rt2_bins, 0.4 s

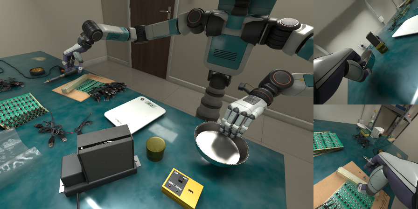R 564 -615 91, 22 11 -97, 44 -90 0, 48, tips 15 16 122, 21 79 123, 4 79 123, -12 79 120, -28 81 107. L 531 143 95, 42 -10 -90, -81 41 -42, 0, tips 21 -45 121, 21 -59 122, 6 -51 123, -12 -50 119, -27 -56 107. Camera 958 133 428, -70 -42 -57, -55 83 7

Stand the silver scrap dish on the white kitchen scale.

0 132 130 128 128 128 129 122 128 128 128 128 128 128 128 128 128 128 128 128 128 128 128 125 54 131 127 128 127 255 127 128 129 128 128 128 128 128 128 128 128 128 128 127 128
